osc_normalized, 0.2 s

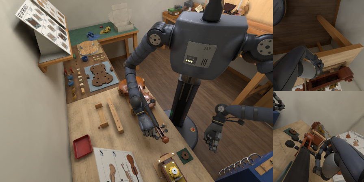R 426 -108 870, 30 36 -88, 57 68 47, 8, tips 17 31 107, 18 62 108, 6 46 63, -10 44 56, -22 42 51. L 360 219 877, 100 -4 0, 0 0 100, 0, tips 15 -42 124, 23 -50 126, 6 -50 125, -10 -42 60, -22 -40 55. Base. Camera 735 -11 1610, -59 -34 -73, -44 90 -6

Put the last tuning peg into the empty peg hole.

[-0.003, 0.003, -0.001, 0.000, 0.000, 0.000, 1.00, 0.000, 0.000, 0.000, 0.000, 0.000, 0.000, 0.000, 0.000, 0.000, 0.000, 0.000, 0.000, 0.000, 0.000, 0.000, 0.000, 0.000, 0.000, 0.000, 0.000, 0.000, 1.00, 0.000, 0.000, 0.000, 0.000, 0.000, 0.000, 0.000, 0.000, 0.000, 0.000, 0.000, 0.000, 0.000, 0.000, 0.000, 0.000, 0.000, 0.000]
